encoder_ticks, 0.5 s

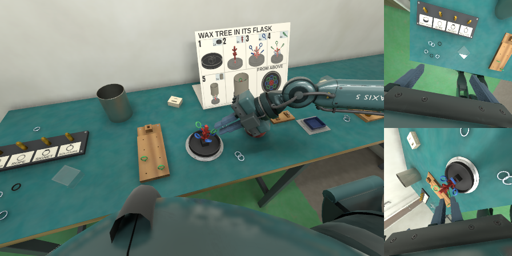R joints 104 78 -119 127 -75 33 71, 394 -185 122, 29 66 -69, -47 -53 -70, 13. L joints -17 118 30 105 118 -92 27, 387 378 289, 0 0 -100, 0 -100 0, 110. Torso joints 407. Base. Head -15 48. Camera 105 -21 483, 64 -17 -75, -25 -97 0
3233,2939,689,3498,1199,2426,2856,13,1850,3391,2390,3239,3395,996,2354,110,407,0,0,2048,1881,2598

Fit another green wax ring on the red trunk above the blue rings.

3223,2768,756,3455,1253,2558,2596,13,1850,3391,2390,3239,3395,996,2354,110,407,0,0,2048,1881,2598
